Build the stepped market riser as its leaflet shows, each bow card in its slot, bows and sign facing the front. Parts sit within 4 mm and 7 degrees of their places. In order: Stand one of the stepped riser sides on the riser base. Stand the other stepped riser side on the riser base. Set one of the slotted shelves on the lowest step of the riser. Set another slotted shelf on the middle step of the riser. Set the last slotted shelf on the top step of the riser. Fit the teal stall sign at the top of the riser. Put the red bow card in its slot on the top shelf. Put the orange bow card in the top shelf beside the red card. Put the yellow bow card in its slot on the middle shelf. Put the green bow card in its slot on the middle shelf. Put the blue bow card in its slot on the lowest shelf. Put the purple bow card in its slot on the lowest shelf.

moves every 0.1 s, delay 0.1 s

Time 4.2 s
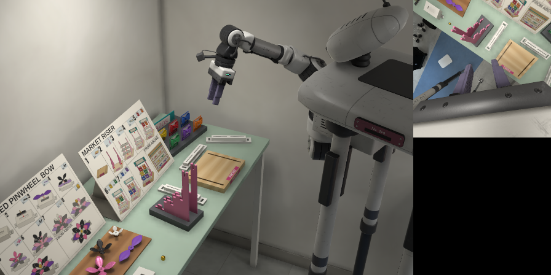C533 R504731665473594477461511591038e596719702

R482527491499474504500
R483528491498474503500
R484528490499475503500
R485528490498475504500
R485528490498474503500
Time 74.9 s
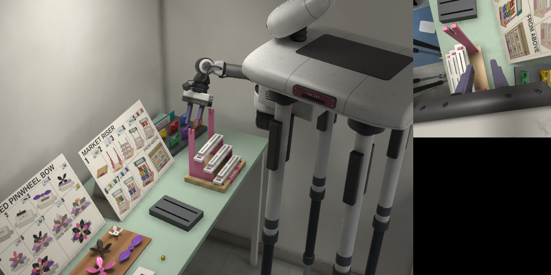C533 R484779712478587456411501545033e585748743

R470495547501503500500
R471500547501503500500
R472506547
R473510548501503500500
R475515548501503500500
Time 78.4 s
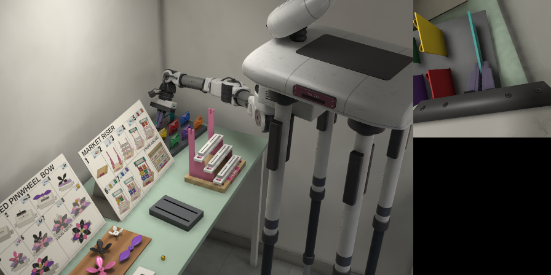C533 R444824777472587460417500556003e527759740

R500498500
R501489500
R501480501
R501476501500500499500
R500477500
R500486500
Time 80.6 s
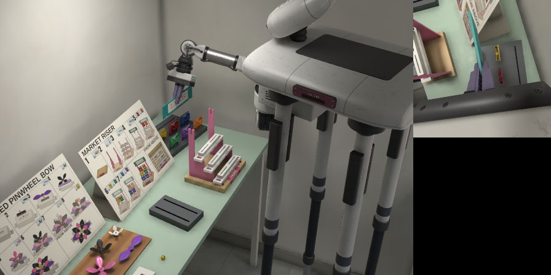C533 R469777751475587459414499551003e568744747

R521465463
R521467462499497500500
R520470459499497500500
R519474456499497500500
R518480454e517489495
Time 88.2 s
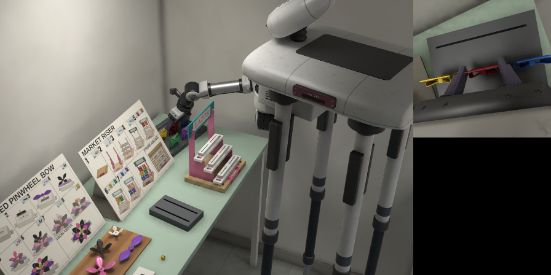C533 R462818771459587527555500583059e575751745

R500500500500500500490
R500498500500500500490
R500489500500500500490
R500479500
R500474499
R500476500
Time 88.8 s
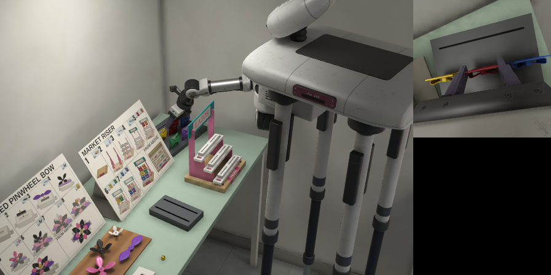C533 R462813771459587527555500583059e575749745

R500485500
hold
hold
hold
R500490500
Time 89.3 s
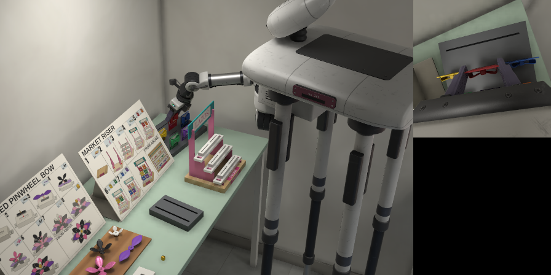C533 R462807770459587527555500583059e575745746

R500478500
R500466500
R500458500
R500453500
R500452500
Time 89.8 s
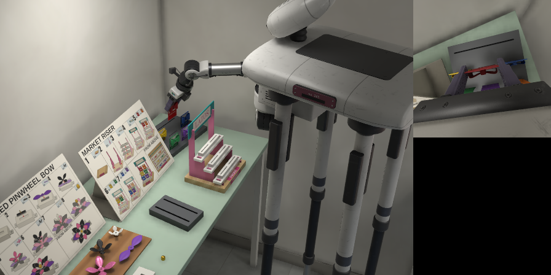C533 R462790770459587527556500583059e576738746

R500454500
R500457501
R500466501
R500476500
R500488500
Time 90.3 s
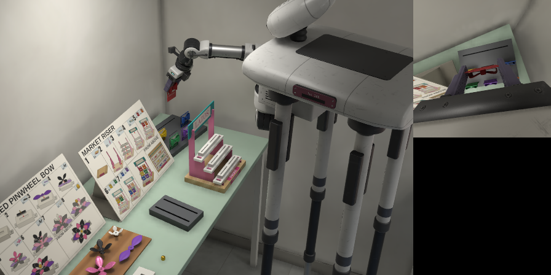C533 R462768771459587527556500583059e576726745

hold
hold
B499500499
B492504494
B481510484
B468516472
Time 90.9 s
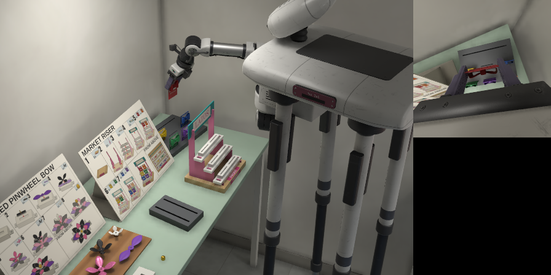C533 R464767771460587527557500582059e577725744

B458522463
R501498499 B451526457
B448528454
B449527454
B454525459
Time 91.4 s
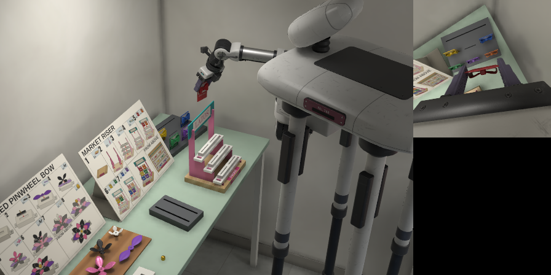C533 R499767763464587533568500573059e603725723

B462520466
B473514476
R499501501500500499500 B486507487
hold
R499502502
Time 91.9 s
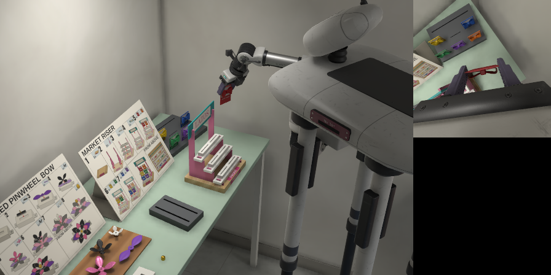C533 R519766756468587537575500566059e622725703

hold
hold
hold
hold
R501500499
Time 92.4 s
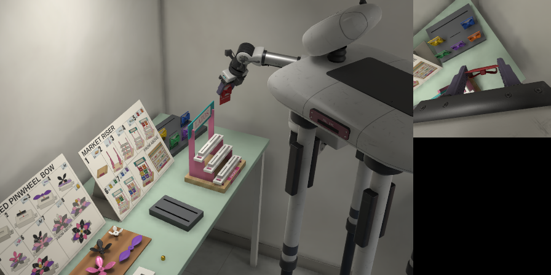C533 R519766757468587537575500566059e622724703

R505496491
R510492482
R510491469
R507492459
R500495453499496499500
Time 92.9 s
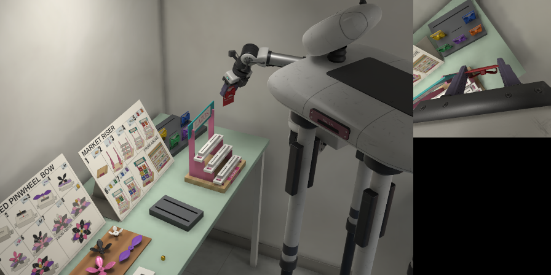C533 R522763747468587537575499566059e627722700

R494498451499492499500
R488503451499489499500
R483507453498487500500
R478510455498486500500
R476513456499486499500
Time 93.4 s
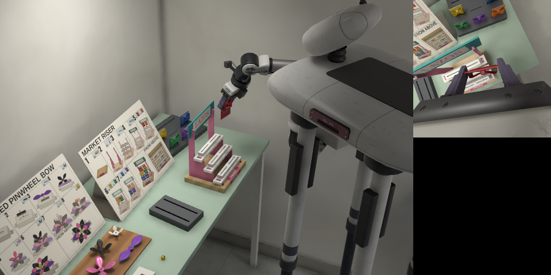C533 R517764721463588530562500578059e629721698

R473515458499486499500
R472517461499487499500
R474519466499492500500
R476521472
R481520482
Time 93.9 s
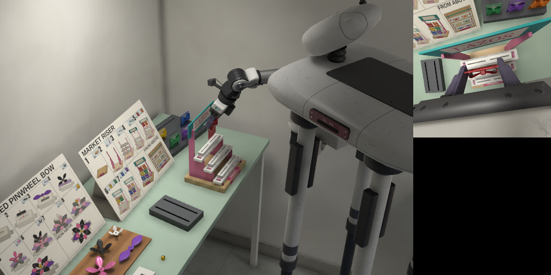C533 R503773700459589521545500589059e618722705

R486517492
R493510498
hold
hold
hold
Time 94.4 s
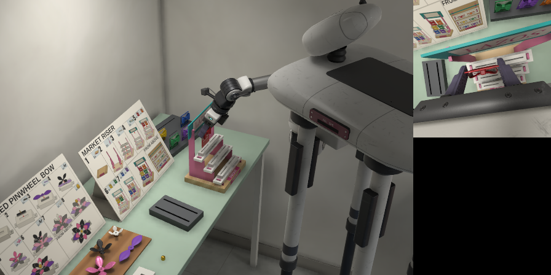C533 R498779697459589520545501589059e610725708

hold
hold
hold
R500500501
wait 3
R498506501500499500500
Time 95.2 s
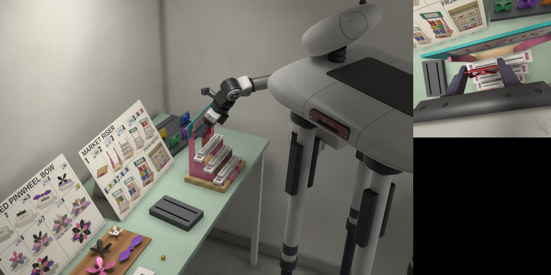C533 R498779697459589520545501589059e610725708

R497512502
R498512502
R500508501
R500506500501500501500
R500507500
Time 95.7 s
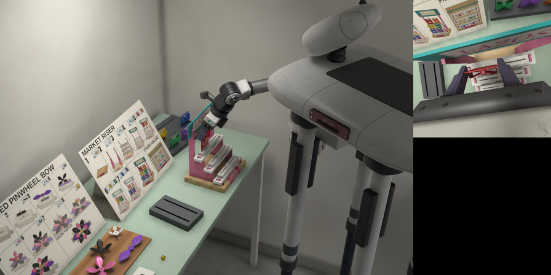C533 R497784698458589520544500590059e609727709

R500507500500500500500
R499507500
R499506500
R500506500
hold
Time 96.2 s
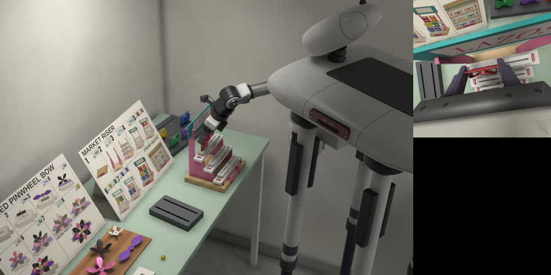C533 R497788698458589520544500590059e609729709

hold
hold
hold
R499501500500500500510
R499501500500500500505
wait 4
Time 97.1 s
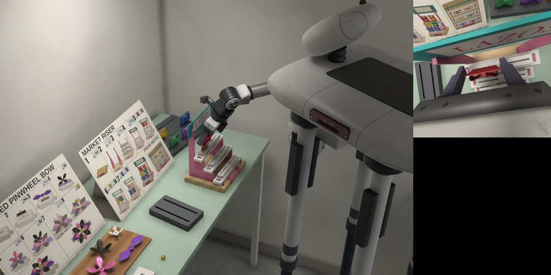C533 R497788698458588521544500590064e609730709

R503495499
R507486497
R513479496500500500513
R518478498
R523483505
